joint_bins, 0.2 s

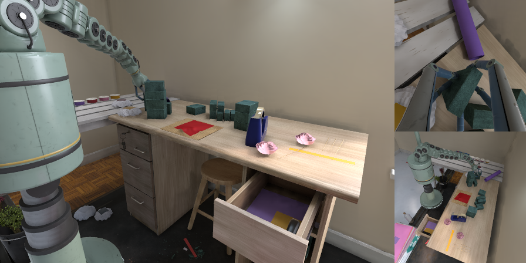R joints -14 37 -11 -2 -27 16 140, 767 339 240, 58 11 -81, -5 -98 -17, 31, tips 0 -15 188, 33 -11 190, 12 16 188, -18 24 189, -26 -8 188. Torso joints 225. Camera -151 -786 523, 74 58 -34, 62 -78 0

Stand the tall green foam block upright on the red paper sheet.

123 120 131 138 131 123 138 21 128 128 128 128 128 128 128 128 128 128 128 128 128 127 128 128
